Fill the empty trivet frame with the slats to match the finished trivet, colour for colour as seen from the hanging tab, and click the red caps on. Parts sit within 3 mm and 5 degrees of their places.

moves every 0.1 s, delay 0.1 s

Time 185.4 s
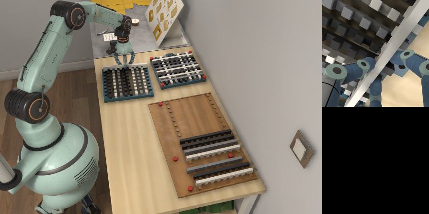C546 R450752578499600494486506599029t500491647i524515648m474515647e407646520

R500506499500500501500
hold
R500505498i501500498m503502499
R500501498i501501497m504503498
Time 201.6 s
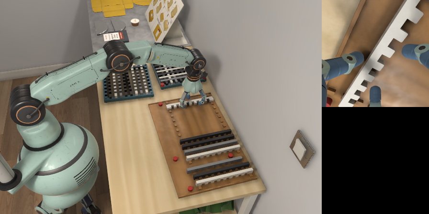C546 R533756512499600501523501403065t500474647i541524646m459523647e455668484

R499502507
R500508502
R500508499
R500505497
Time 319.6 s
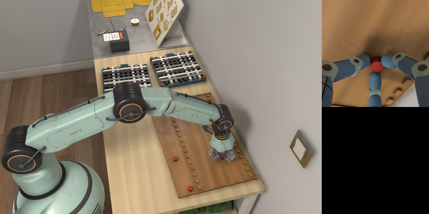C546 R560759433517599503597483519020t500483647i516509646m484509647e470664418

R493500499
R493500499
R493500498
R494500498
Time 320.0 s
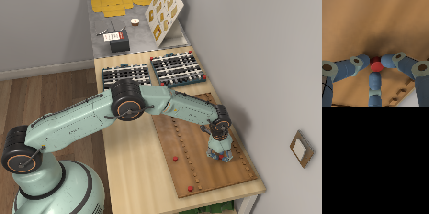C546 R558759432517598503597483519020t500483647i516509646m484509647e469661418

R496500499
hold
hold
R500500500t500497500i502501500m498501500
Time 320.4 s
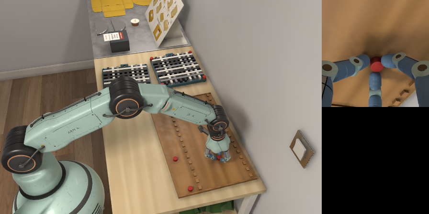C546 R556759432517598503597483519020t500483647i516509646m484509647e468659418

Ri502502500m497502500
Rt500497500m498502500
hold
hold
R500498500
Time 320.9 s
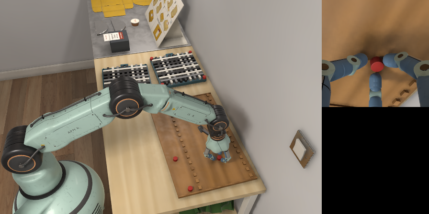C546 R556759432517599503597483519026t500479647i518510646m482511647e468659418

R500496500
R501494500499500503500
R503492500498500508500
R504492501498500510500
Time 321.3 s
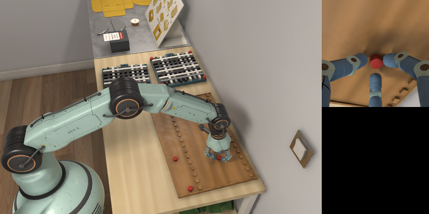C546 R556757432514599502597486519026t500479647i518511646m482511647e468659418

R504493501498500511500
R502495500498500508500
hold
hold
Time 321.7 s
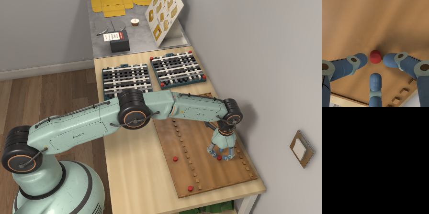C546 R557754432501600499598499519026t500479647i518511646m482511647e473671418

hold
R501506501
R501511501
R501512500
